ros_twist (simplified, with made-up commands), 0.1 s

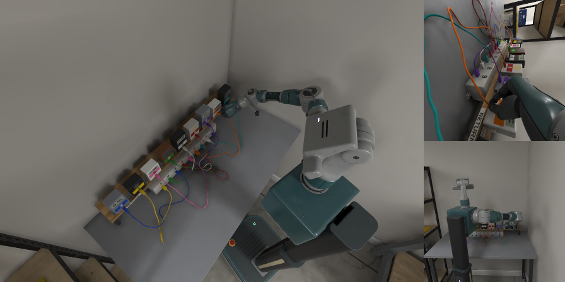R 671 -196 127, 68 20 -70, -27 96 2, 0, tips 13 42 124, 18 49 125, 6 45 63, -10 43 56, -22 41 51. Base. Camera 30 368 1119, 44 -33 -83, -60 -80 0

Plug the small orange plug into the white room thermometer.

twist: {linear: {x: -0.050, y: 0.002, z: -0.006}, angular: {x: 0.01, y: 0.04, z: 0.03}}
gripper: {position: 0.000}
thumb: {thumb_x: 0.000, thumb_y: 0.000, thumb_z: 0.000}
index: {index_x: 0.000, index_y: 0.000, index_z: 0.000}
middle: {middle_x: 0.000, middle_y: 0.000, middle_z: 0.000}
ring: {ring_x: 0.000, ring_y: 0.000, ring_z: 0.000}
little: {little_x: 0.000, little_y: 0.000, little_z: 0.000}
cmd_vel: {linear: {x: 0.003, y: 0.000}, angular: {z: 0.01}}
